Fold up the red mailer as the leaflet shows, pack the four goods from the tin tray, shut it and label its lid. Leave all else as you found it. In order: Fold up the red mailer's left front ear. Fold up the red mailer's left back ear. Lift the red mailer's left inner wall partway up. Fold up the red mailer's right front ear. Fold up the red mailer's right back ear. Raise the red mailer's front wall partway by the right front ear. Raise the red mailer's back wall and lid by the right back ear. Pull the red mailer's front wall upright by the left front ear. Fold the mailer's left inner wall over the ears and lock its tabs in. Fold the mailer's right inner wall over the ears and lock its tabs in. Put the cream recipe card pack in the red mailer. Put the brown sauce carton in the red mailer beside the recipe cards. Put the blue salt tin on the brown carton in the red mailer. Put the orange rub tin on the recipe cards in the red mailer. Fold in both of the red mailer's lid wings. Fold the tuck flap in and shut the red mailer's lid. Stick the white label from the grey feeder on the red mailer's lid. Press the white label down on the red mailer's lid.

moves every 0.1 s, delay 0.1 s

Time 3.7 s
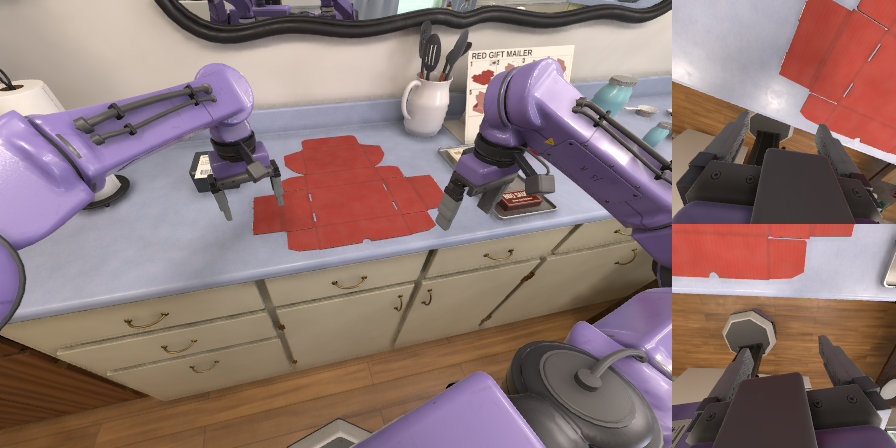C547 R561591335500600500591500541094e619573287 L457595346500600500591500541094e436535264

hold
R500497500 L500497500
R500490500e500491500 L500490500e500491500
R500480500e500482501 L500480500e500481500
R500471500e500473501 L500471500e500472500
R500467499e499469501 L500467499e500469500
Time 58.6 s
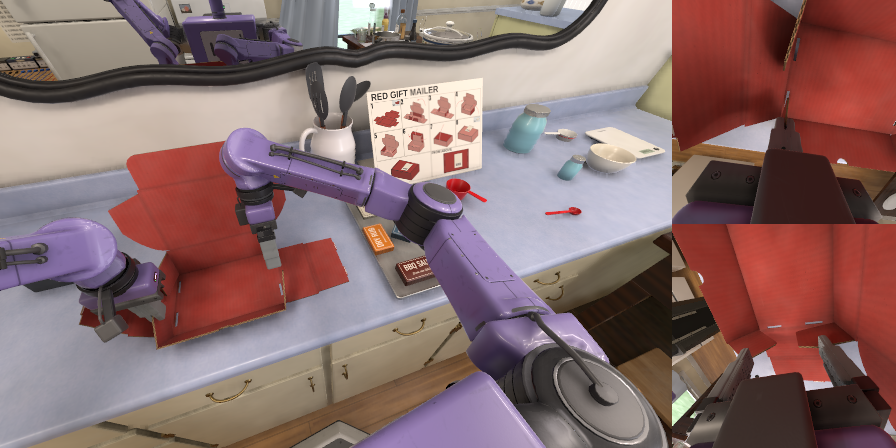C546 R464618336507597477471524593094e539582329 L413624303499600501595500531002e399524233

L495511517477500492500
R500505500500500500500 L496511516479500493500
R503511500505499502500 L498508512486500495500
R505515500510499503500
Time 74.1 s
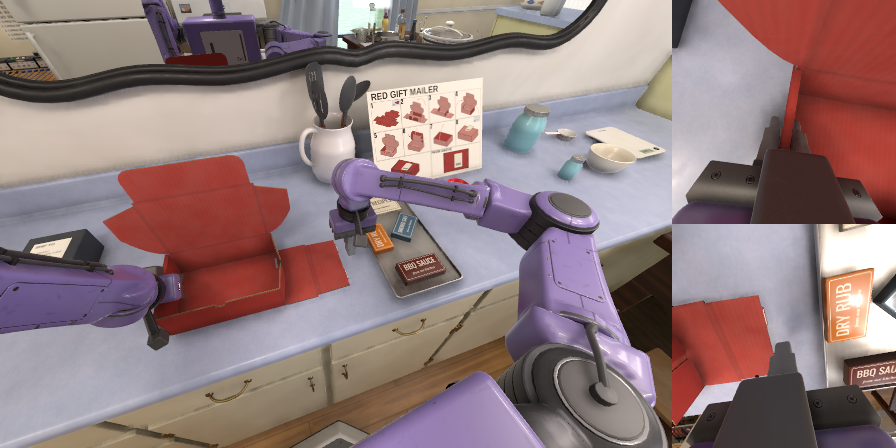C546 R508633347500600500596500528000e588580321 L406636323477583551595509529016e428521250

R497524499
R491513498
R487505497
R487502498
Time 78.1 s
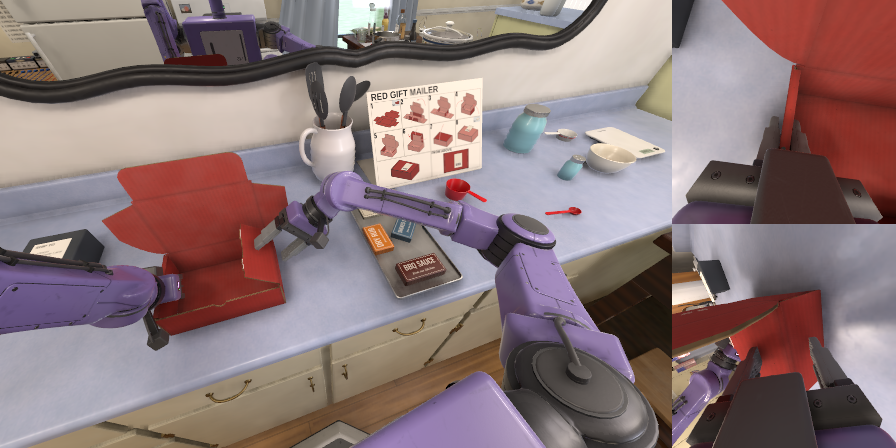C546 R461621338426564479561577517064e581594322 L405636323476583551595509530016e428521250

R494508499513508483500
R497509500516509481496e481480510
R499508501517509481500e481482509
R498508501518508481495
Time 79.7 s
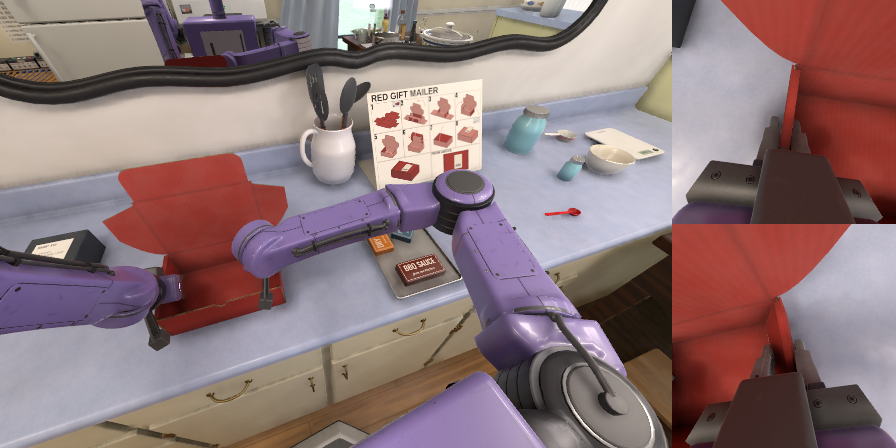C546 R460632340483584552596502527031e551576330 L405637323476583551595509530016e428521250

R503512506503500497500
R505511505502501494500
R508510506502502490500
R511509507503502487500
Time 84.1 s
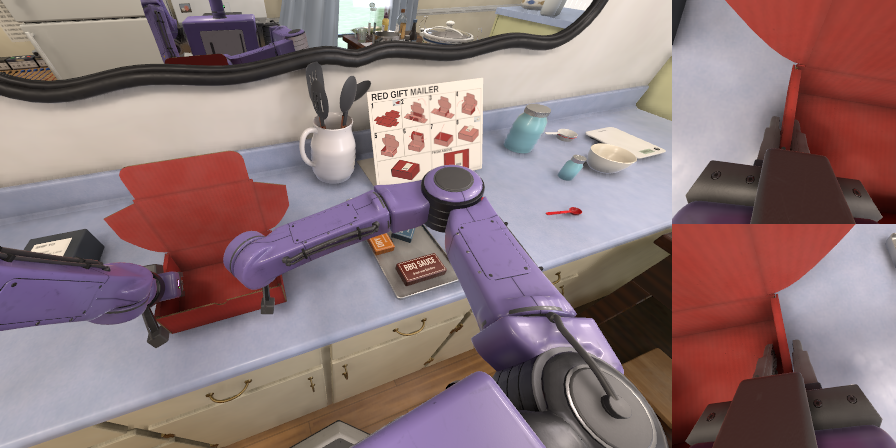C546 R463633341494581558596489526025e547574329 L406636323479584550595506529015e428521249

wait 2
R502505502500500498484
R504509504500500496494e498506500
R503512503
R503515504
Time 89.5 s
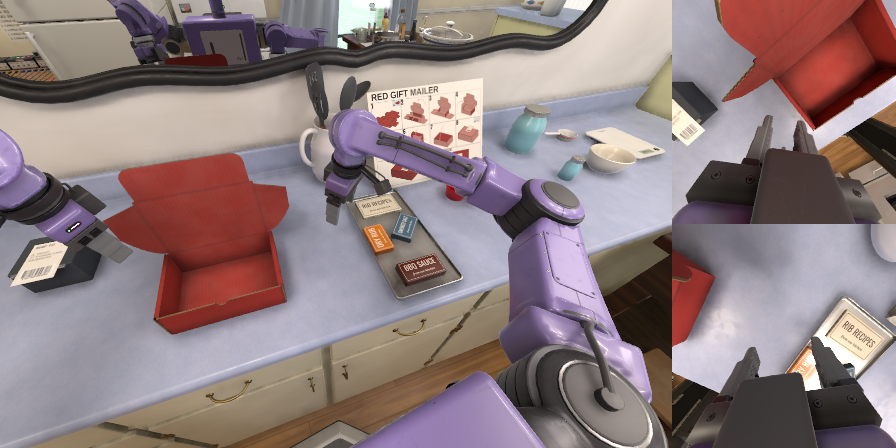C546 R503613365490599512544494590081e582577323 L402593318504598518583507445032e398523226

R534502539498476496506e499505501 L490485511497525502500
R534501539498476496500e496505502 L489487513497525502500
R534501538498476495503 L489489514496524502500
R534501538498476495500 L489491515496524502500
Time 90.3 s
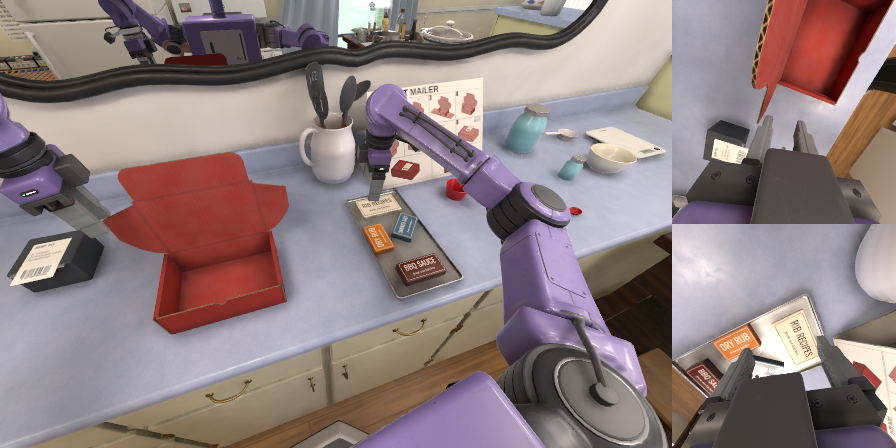C547 R525614389496600502492498600090e579579324 L395586327507600507543504410032e396530238

R527528514499479496500 L486492522498517501500
R518522507 L491494516
R509511503500493499500 L496497508500505501500
hold
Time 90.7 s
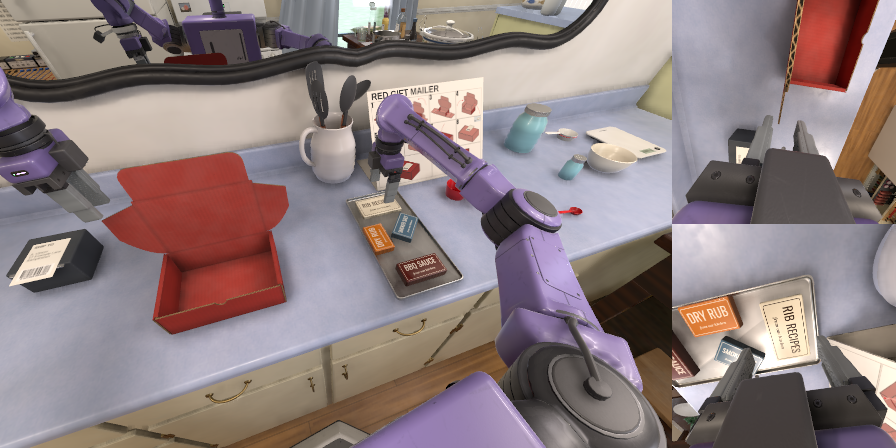C547 R533622393500600500471500596090e578583324 L392583333507600504526502403032e399535247

R500500499
L499500499
hold
R500503501
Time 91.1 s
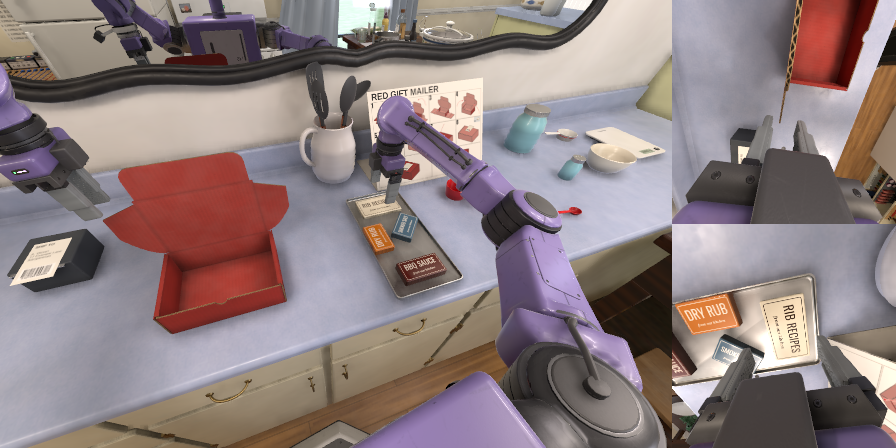C546 R533622394500600500470500595090e579583325 L392583333506600504525502403032e399535248

R500517500
R499533500
R499543500
R500542501e500518498
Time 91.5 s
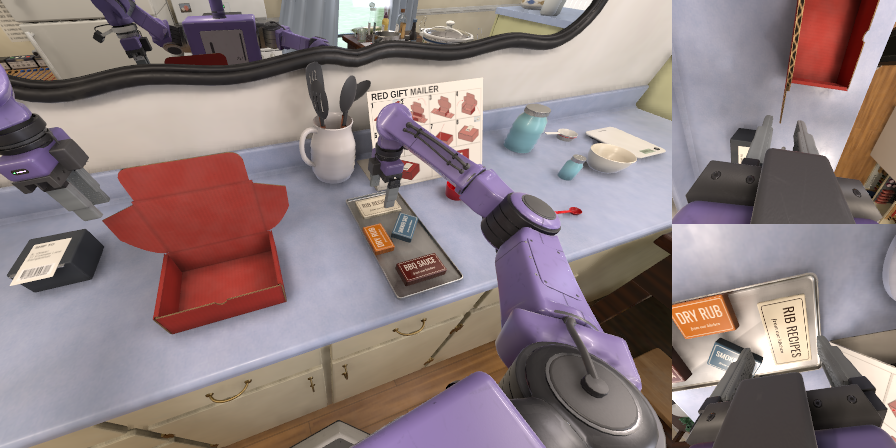C546 R533628394500600500470500595090e579585325 L391583333506600504526502403032e399535248

R500529501
R500516500500500500485
hold
R500502499
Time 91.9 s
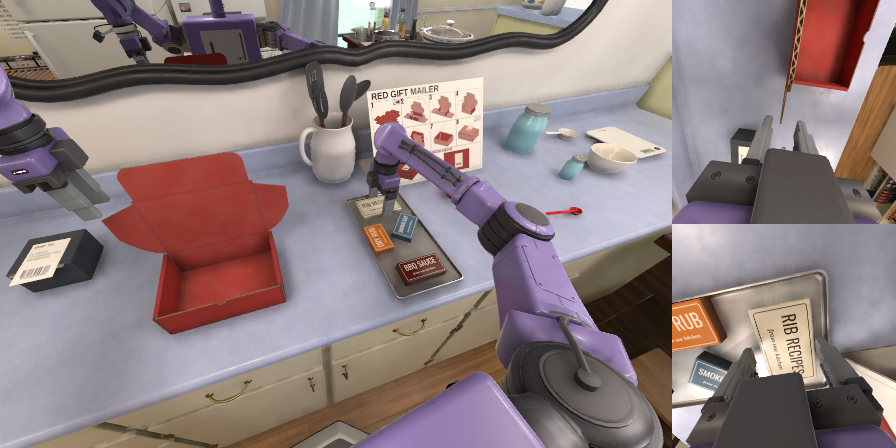C547 R533637394500600500470500595075e579589324 L391583333506600504526502403032e399535248

R500504499
R500506500500500500490
R500506500500500500486
hold
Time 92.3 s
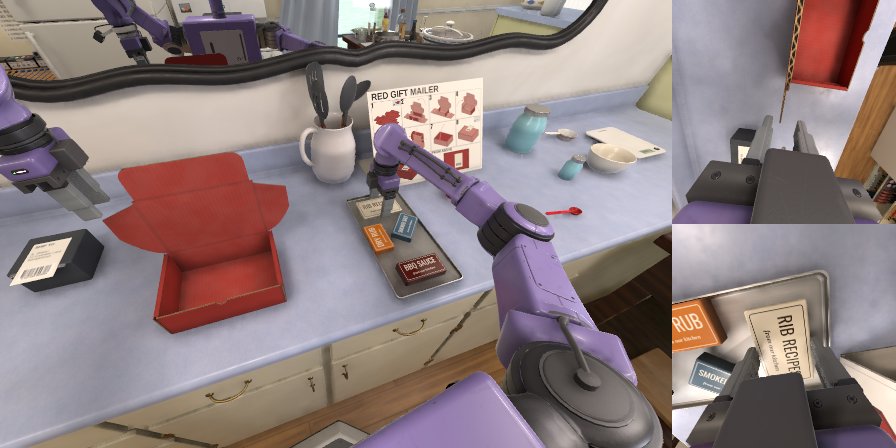C546 R533638394500600500470500595074e579589324 L391583333506600504526502403032e399535248

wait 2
R500483500
R500461500500501500500
R499442499500508500500e499476503
R496436494500516500500e498475503
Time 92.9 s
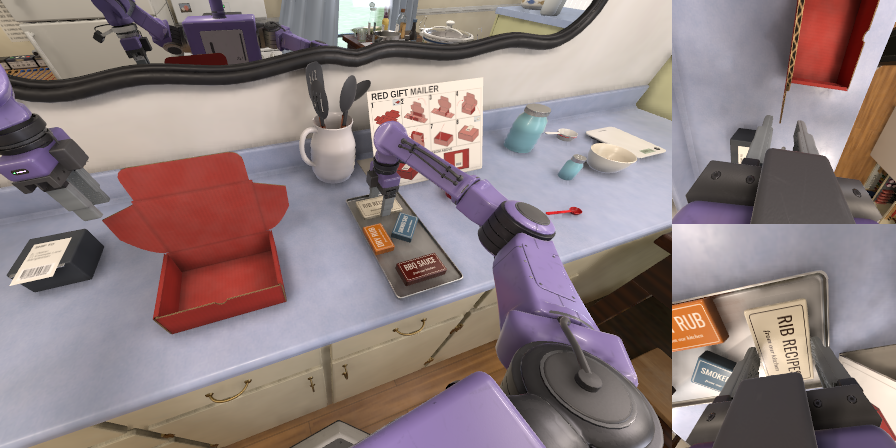C547 R533634394500600500470500595074e579588324 L391583333506600504526502403032e399535248

R488445485500522500500
R479456475500525500500
R470472467499526500500
R465484461499527500500
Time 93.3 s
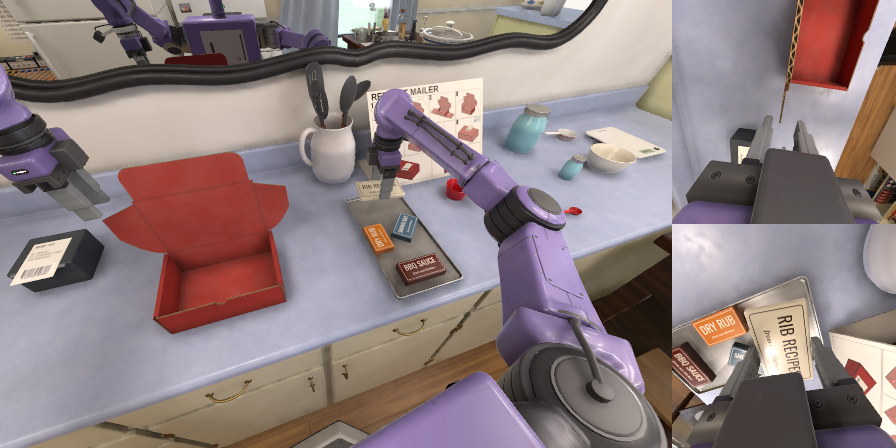C546 R530616391500600501489499599074e579580325 L391583333506600504526502403032e399535248

R462493457499527500500e503492499
R461497455499527500500
R460498454499526500500
R460499454499526500500
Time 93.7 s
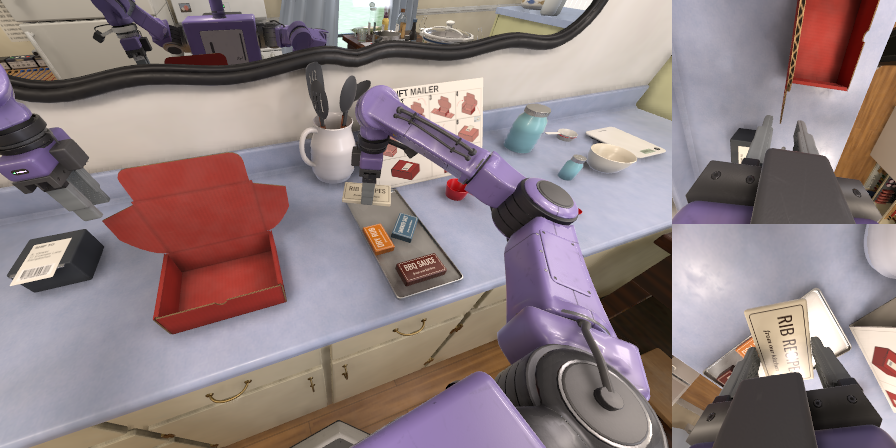C547 R519613378500600501518499598074e580577324 L391583333506600504526502403032e399535248

R460499454499526500500
R460499454499527500500e490490503
R460499454500527500500e487491504
R460498454500527501500e483491505
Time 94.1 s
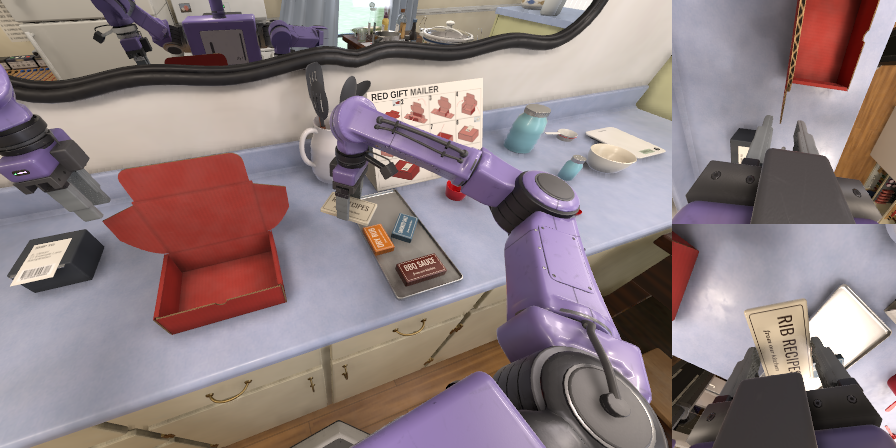C547 R507612364501600501545499590074e579573325 L391584333506600504526502403032e399535248

R459498456500526501500
R458499457499526501500
R456499461499526500500
R453500464499526500500e463486506
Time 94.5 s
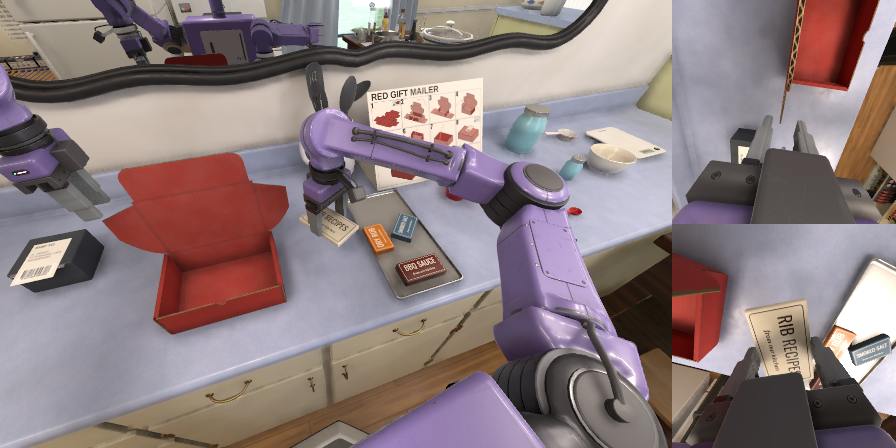C547 R494612351500600501568499573074e573570326 L391583333506600504526502403032e399535248

R449500470500527500500e458487505
R446500475500527501500e452490504
R444501479500526501500
R443501481500525501500
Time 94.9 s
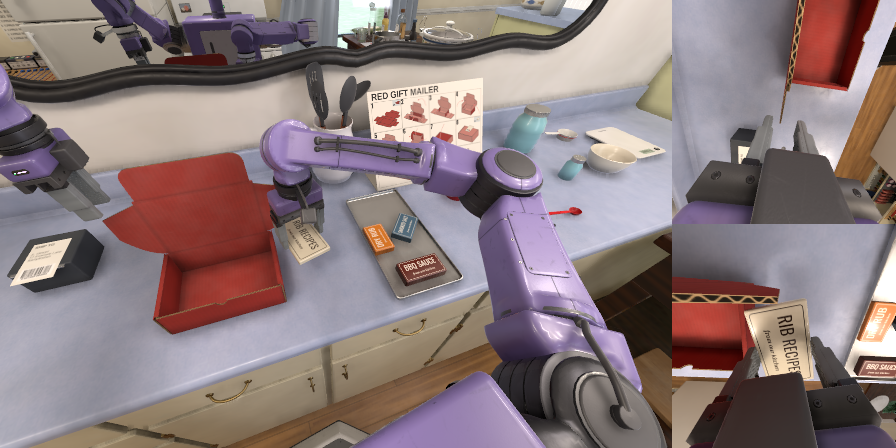C546 R478612340501600500586499550074e560565328 L391583333506600504526502403032e399535248

R439502481500518501500e442491495
R436506480e438498492
R440521481e443510492
R450539484e453521493
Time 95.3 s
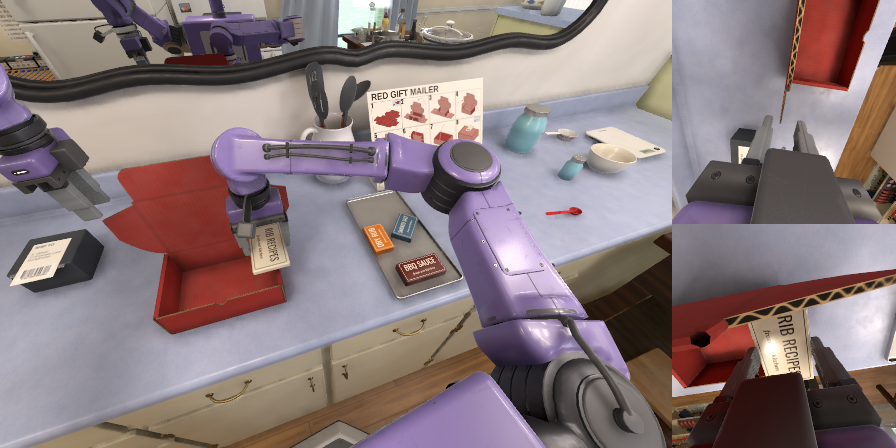C546 R460613334501600499595499530074e543562327 L391583333506600504526502403032e399535248

R468557490501500501500e469530497
R484565496e483535500
R495557499e494532502
R500543500
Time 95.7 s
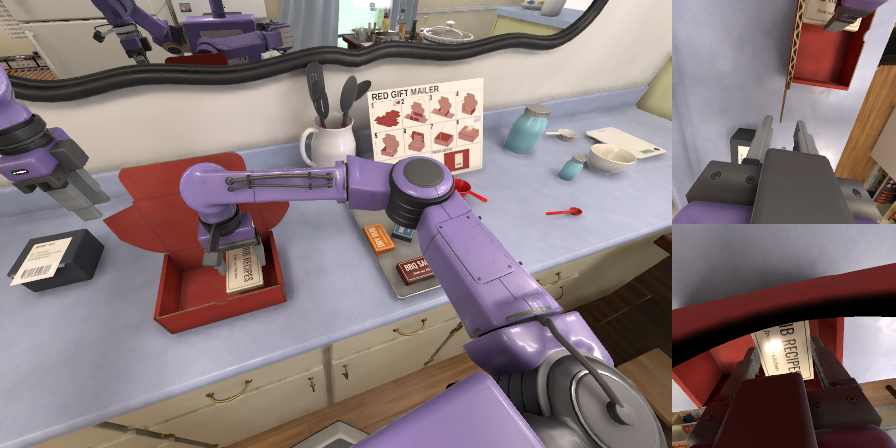C546 R448624331501600500596499529074e531569325 L392583333506600504526502403032e400535248

R501524500
R501512500500500500511
hold
hold
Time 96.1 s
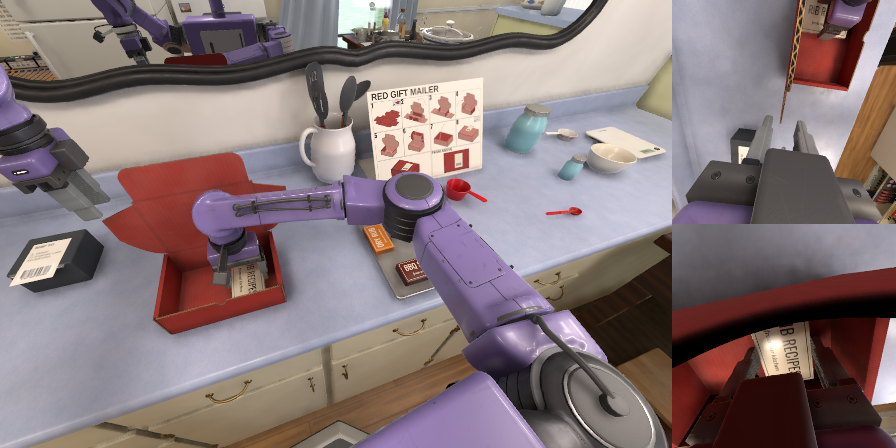C547 R447638330500600500596500529074e530575326 L391583333506600504526502403032e399535248

R500500500
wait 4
R501499499
R502497498
R502497497
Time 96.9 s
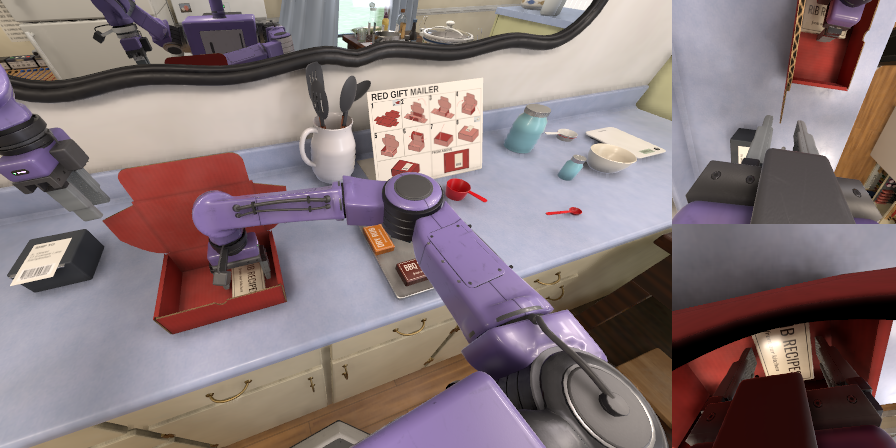C546 R447638330500600500596500529085e530575326 L391583333506600504526502403032e399535248

hold
hold
hold
hold
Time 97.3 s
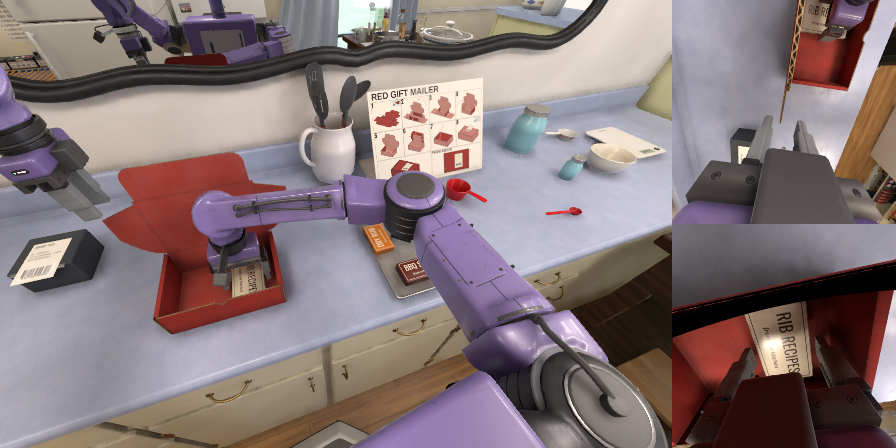C546 R447637330500600500596500529085e530574326 L391583333506600504526502403032e399535248

R500477500
R502453501e503478499
R507433503e509467499
R517431505500499500500e517466500
R532446509500493500500e530475504
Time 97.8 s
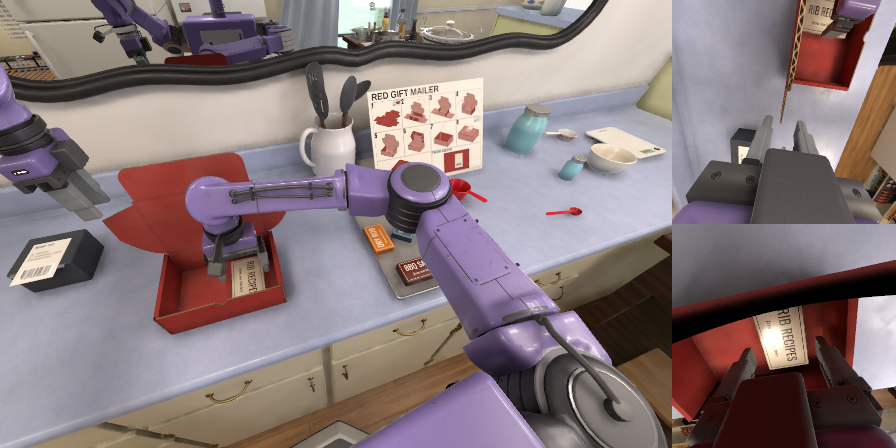C547 R448627330500600500596500529085e531569326 L391584333506600504526502403032e399535248

R545464513500486500497e543487507
R555482517500480500500e552500509
R559491519500476499500e556506507
R561497518500474499500e558508504
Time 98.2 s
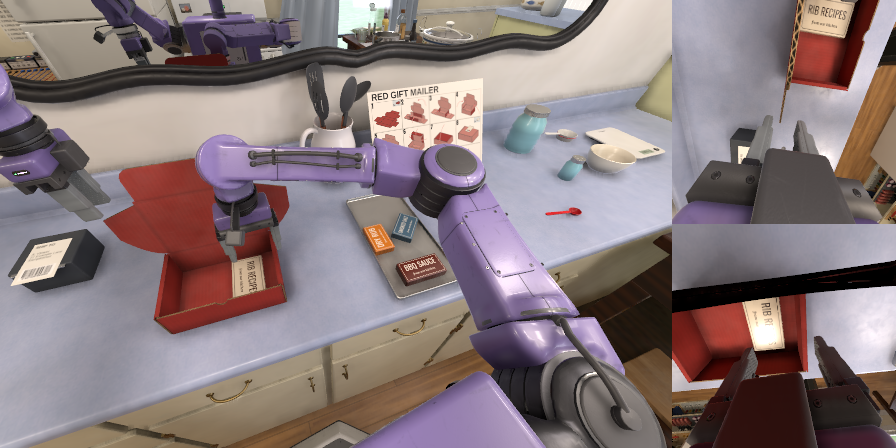C546 R459613333499600500592500539082e543563327 L391584333506600504526502403032e399535248

R561498516499473499496e557511501
R562500512499473499500e558511497
R563500508499473499500e557514494
R564501503500473499500e557514490
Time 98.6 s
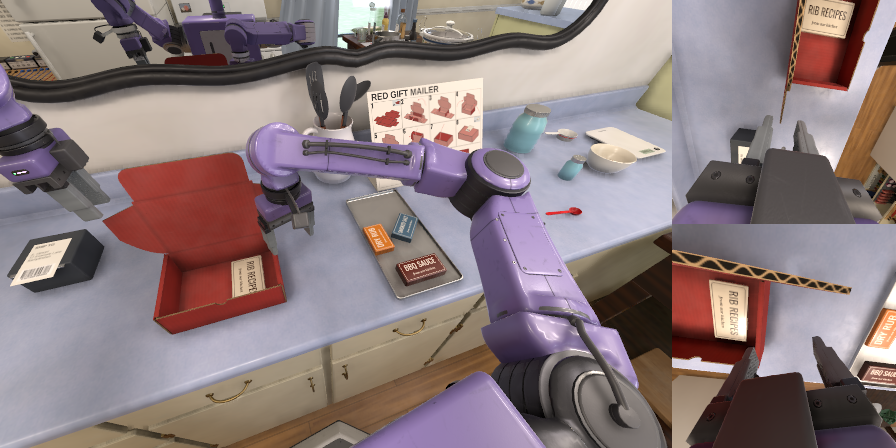C546 R478611338499600500577500563078e561566328 L391583333506600504526502403032e399535248

R564502499500472499497
R564502496500472499500
R563502494500473499500
R563502493500473499500
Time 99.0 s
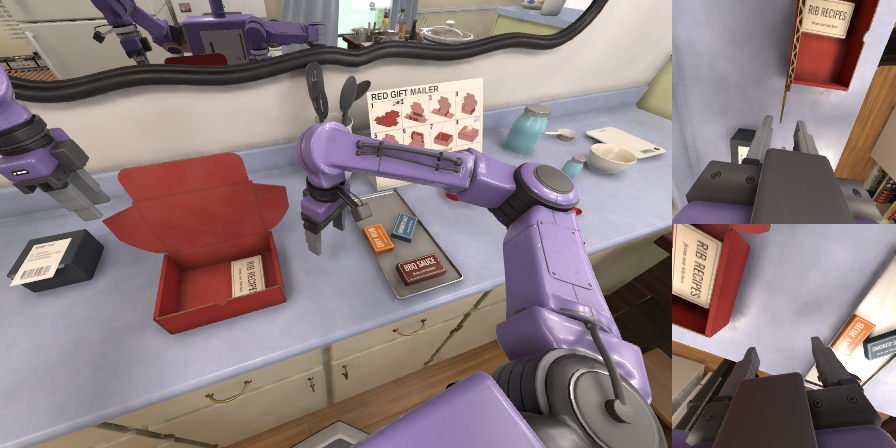C547 R497612339499600500556500583075e579571324 L391583333506600504526502403032e399535248

R563502493500473499496e553511469
R563503493500473499500e552513465
R564502493499473499500
R564503493499473499500
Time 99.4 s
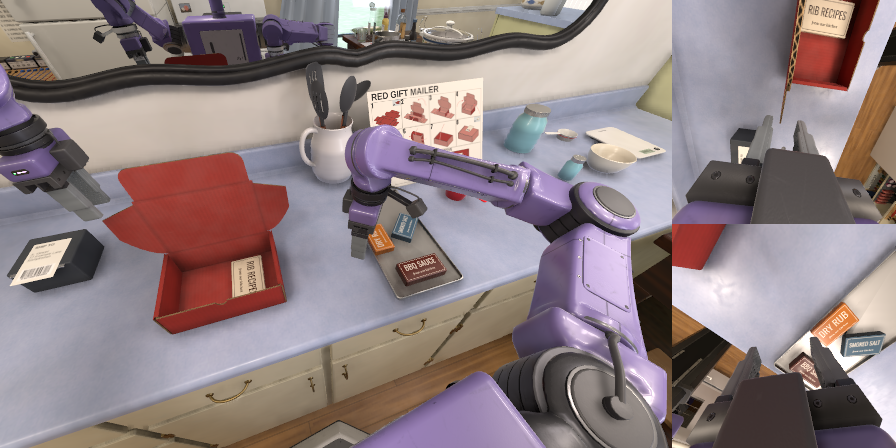C547 R517612337499600501530499596071e596574315 L391583333506600504526502403032e399535248

R563503494499472499500
R562505494500472499500
R561509495500472499500
R555521499500473499500
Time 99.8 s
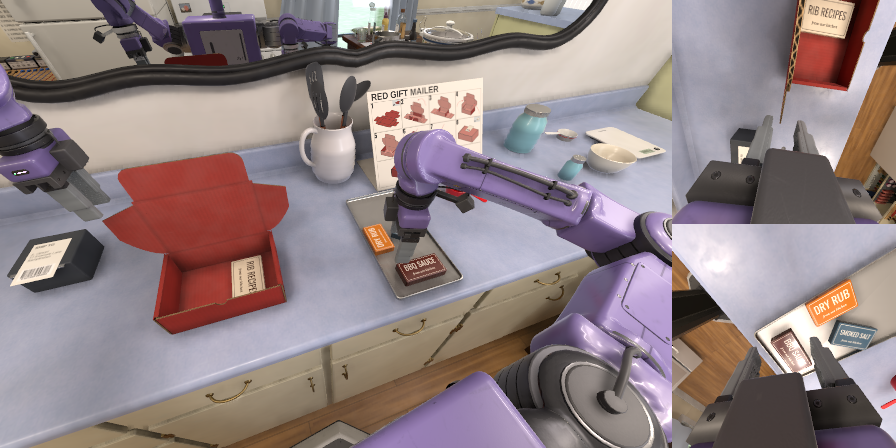C546 R536613335499600500501500600071e611576301 L391583333506600504526502403032e399535248

R547531503500474499500
R531528504500481499500
R517518503
hold
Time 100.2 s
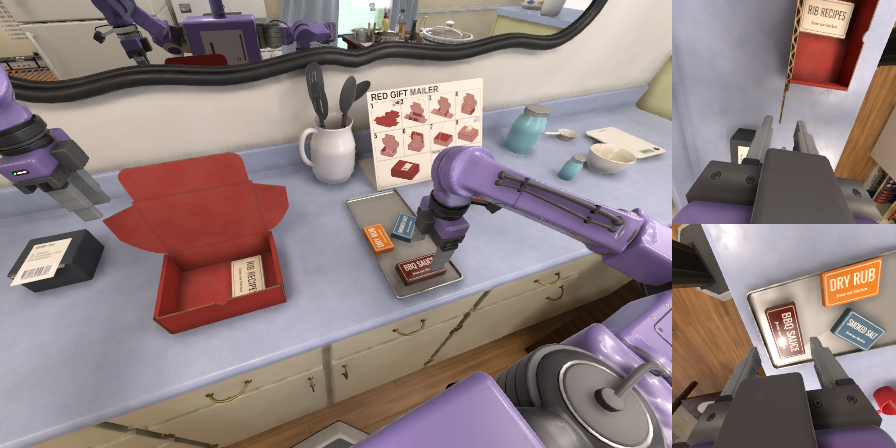C546 R551620335499600500473500596071e619577287 L391583333506600504526502403032e399535248

hold
hold
hold
R499519501
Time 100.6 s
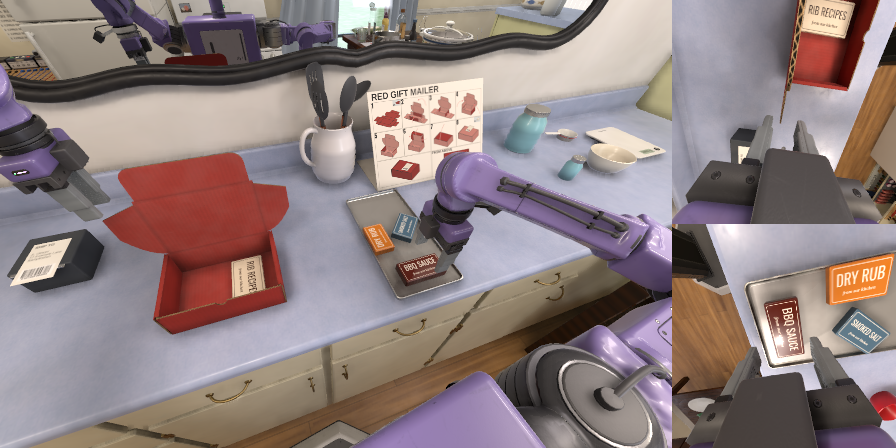C546 R553622336500600500469500595071e620577285 L391584333506600504526502403032e399535248

R498536501
R498546501
R499541501
R500528500
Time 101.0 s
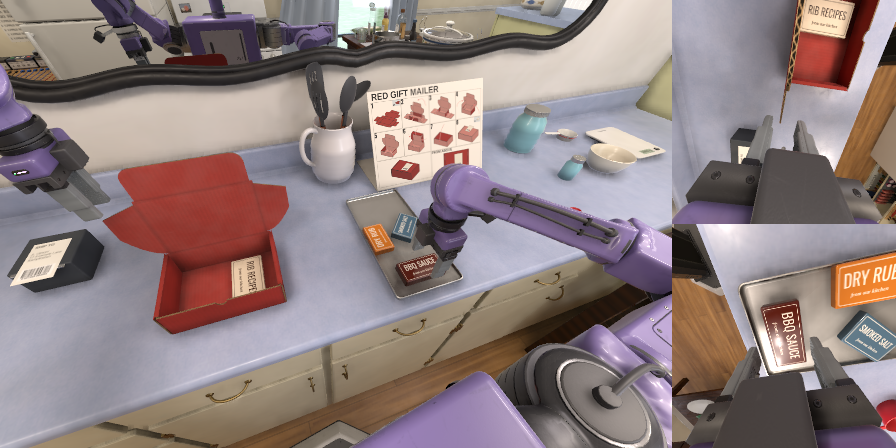C546 R553630336500600500470500595071e620577286 L391583333506600504526502403032e399535248

hold
hold
R500501500500500500471
hold
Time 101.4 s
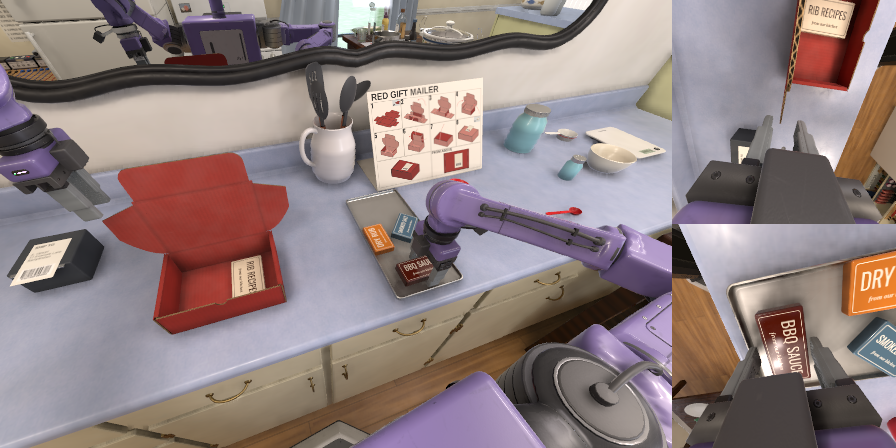C546 R553637336500600500470500595071e620578285 L391583333506600504526502403032e399535248

hold
hold
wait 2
R500478500
R499456500500501500500
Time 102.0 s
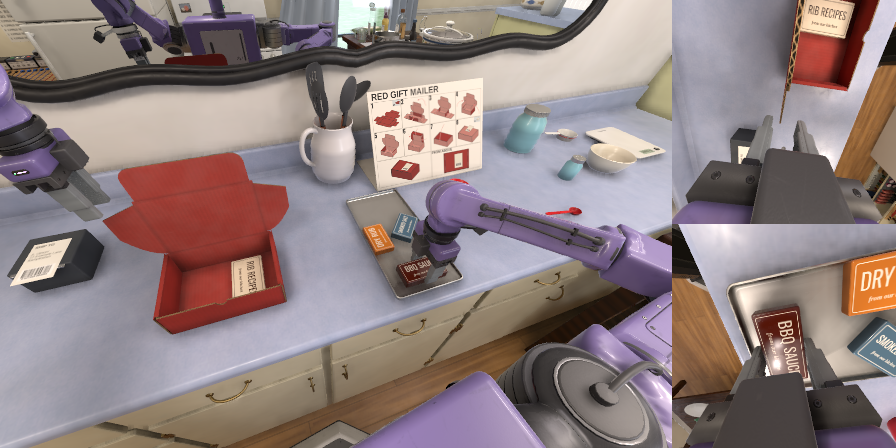C546 R553637336500600500470500595055e620578286 L391583333506600504526502403032e399535248

R495438501500507500500
R488436500500513500500
R474447502500519500500
R460461503500523500500
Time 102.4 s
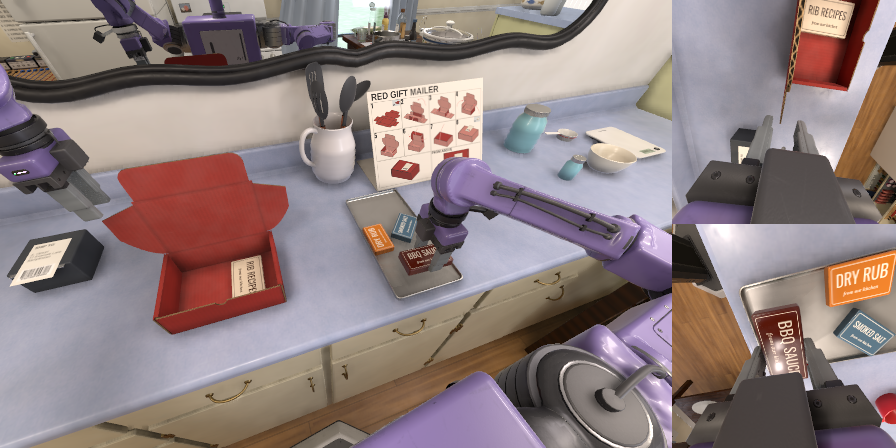C546 R552622336500600501475499597055e619577287 L391583333506600504526502403032e399535248

R447477505499525500500
R440488506500525500500e462498553
R437495505500525500500
R436498505500525500500
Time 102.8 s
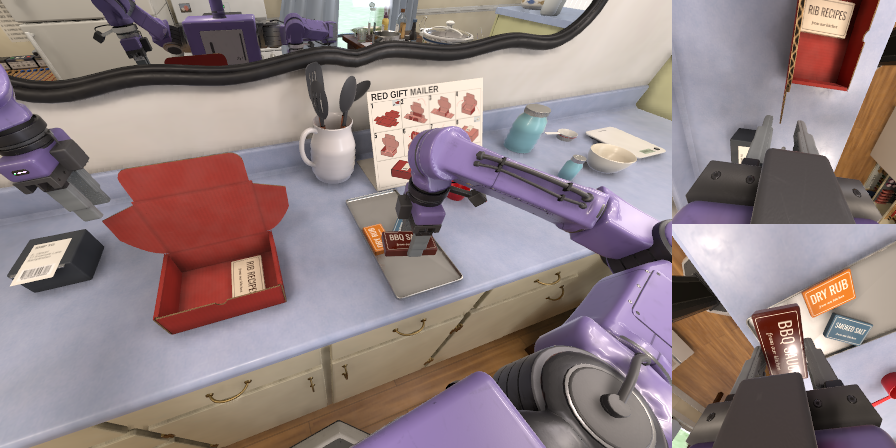C547 R538612338501600500500500600055e611575301 L391583333506600504526502403032e399535248

R436498504500526501500
R436498505500526501500
R436498505501526501500e449492534
R436498505501526501500e447491530
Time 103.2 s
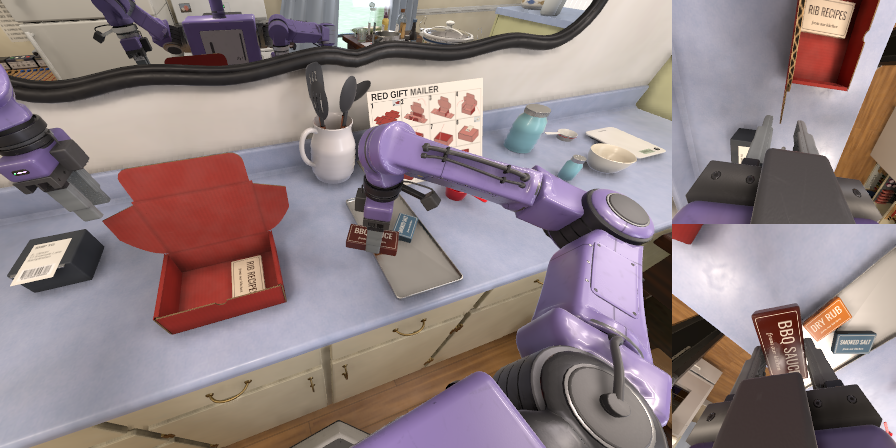C547 R518612339501600500527500596055e596574315 L391583333506600504526502403032e399535248

R436498504501526501500e446491526
R436498503500525501500e444490522
R436499500500525501500e443489518
R436499496501525501500e442489514
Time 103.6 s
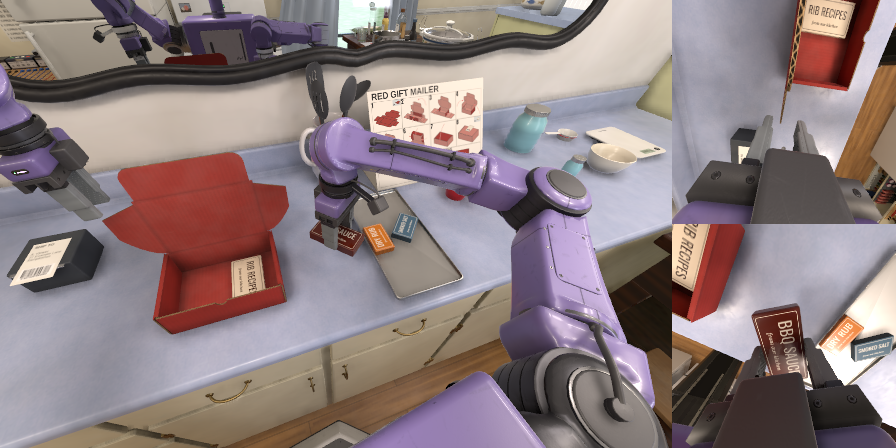C547 R498611341501600500553500585055e579571324 L391583333506600504526502403032e399535248

R437500491501526500500e444486509
R438500486501526501500e445486505
R439500483500526501500e443488502
R439500482500525501500e444488498
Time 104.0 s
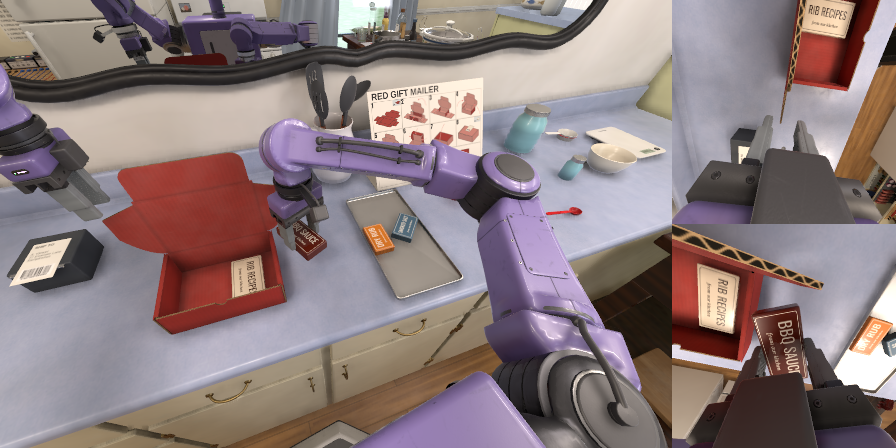C547 R479611339501600500574499567055e561567328 L391583333506600504526502403032e399535248

R439500481500525501500e443490495
R439501481501525501500e442490491
R438501480501522501500e441492487
R436501480501518501500e438494482
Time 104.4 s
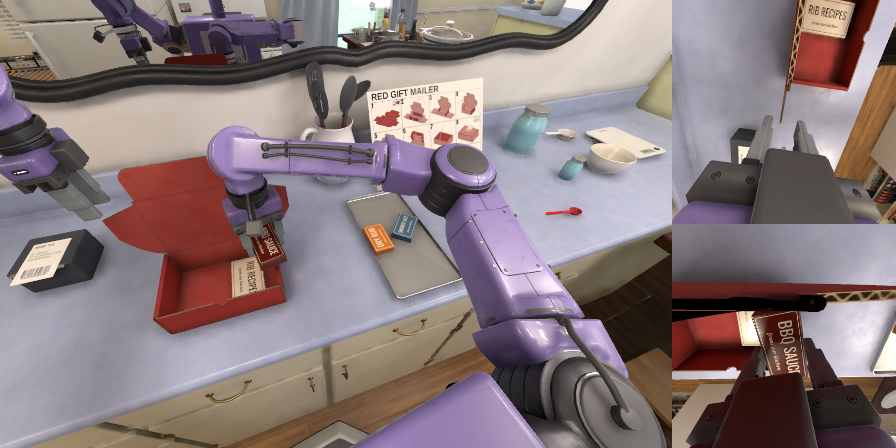C547 R460611333501600499589499545055e542563327 L391583333506600504526502403032e399535248

R434502479500512501500e435499477
R433506479e436505472
R440520481
R452537485
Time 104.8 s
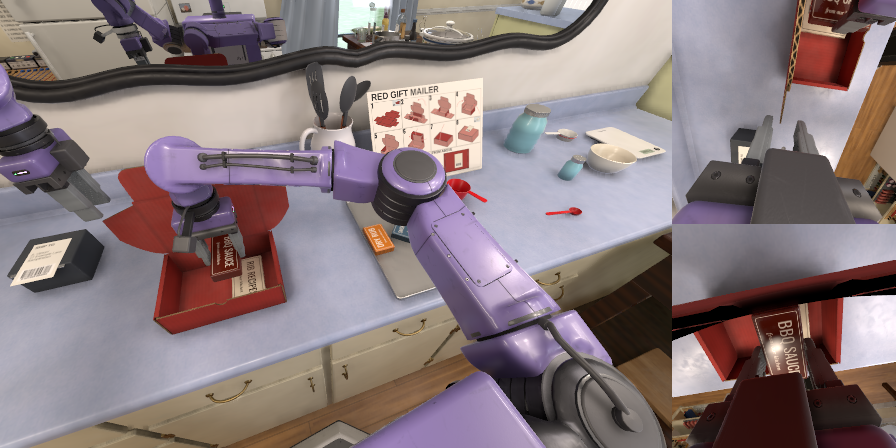C547 R439612327501600499596499529055e522562321 L391584333506600504526502403032e399535248

R469555491
R485563496e485533495
R495556500e494529500
R500542501e500525503
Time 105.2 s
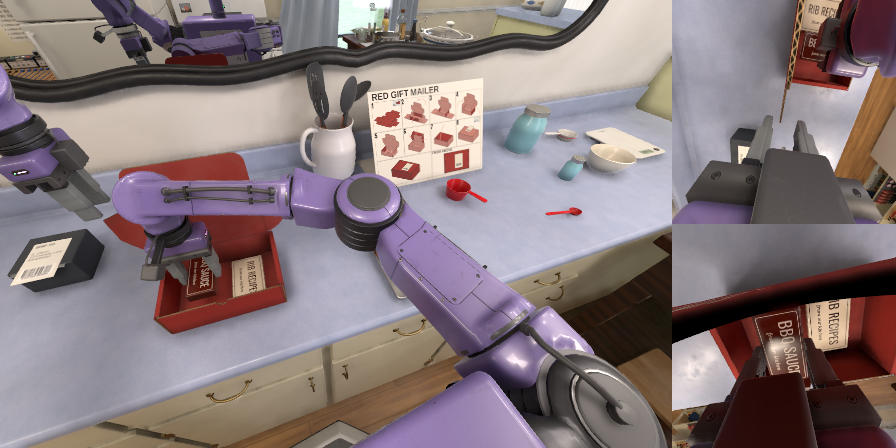C546 R427626323501600499596499529055e510569315 L392583333506600504526502403032e400535248

R500523501e501513502 Le498500500
R500511500501500500511
hold
hold
